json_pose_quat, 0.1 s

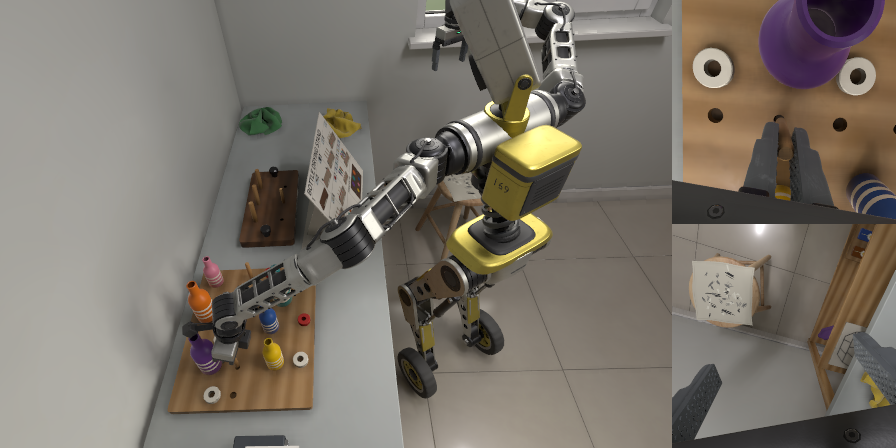R 498 -238 362, 0 0 -100, 0 100 0, 110. L 28 787 88, 13 17 -98, 80 -60 0, 11. Base. Camera -506 743 1003, 62 -31 -73, -49 -87 -5
{"right": {"position": [0.498, -0.238, 0.362], "rotation": [0.000, 0.000, 1.000, 0.000], "gripper": 0.110}, "left": {"position": [0.028, 0.787, 0.088], "rotation": [0.046, -0.889, -0.446, -0.095], "gripper": 0.011}, "base": [0.000, 0.000, 0.000]}

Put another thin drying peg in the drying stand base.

{"left": {"position": [0.054, 0.768, 0.111], "rotation": [0.026, -0.901, -0.424, -0.089], "gripper": 0.000}}
